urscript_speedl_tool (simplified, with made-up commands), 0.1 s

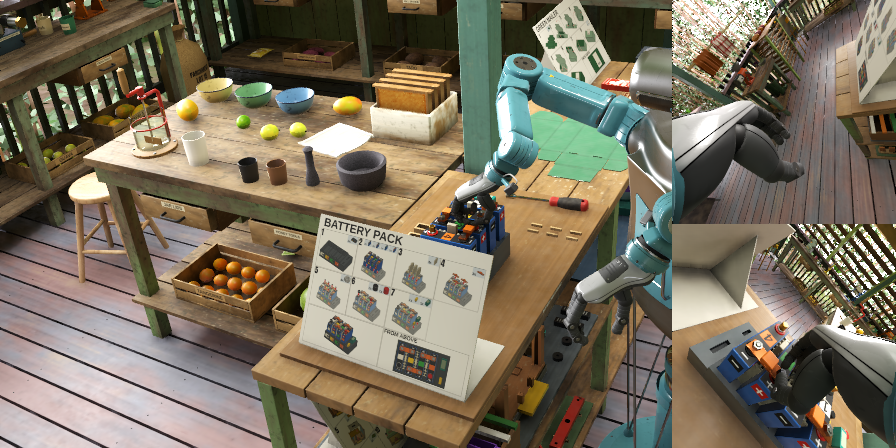R 197 1005 1610, 0 100 0, -93 0 36, 2, tips 17 34 107, 18 57 108, 6 44 69. L 313 841 996, 0 100 0, 99 0 13, 43, tips 15 -18 125, 21 -76 126, 5 -76 126. Base. Camera 2036, -6 51 86, 99 12 0

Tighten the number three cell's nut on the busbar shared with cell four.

right: speedl(in_tool([0.000, -0.003, -0.001, 0.00, 0.01, 0.39]), a=5)
right: rq_move(255)
right: set_thumb([0.000, 0.000, 0.000])
right: set_index([0.000, 0.000, 0.000])
right: set_middle([0.000, 0.000, 0.000])
left: speedl(in_tool([0.000, 0.000, 0.000, 0.00, 0.00, 0.00]), a=5)
left: rq_move(141)
left: set_thumb([0.000, 0.000, 0.000])
left: set_index([0.000, 0.000, 0.000])
left: set_middle([0.000, 0.000, 0.000])
set_base([0.000, 0.000, 0.00])
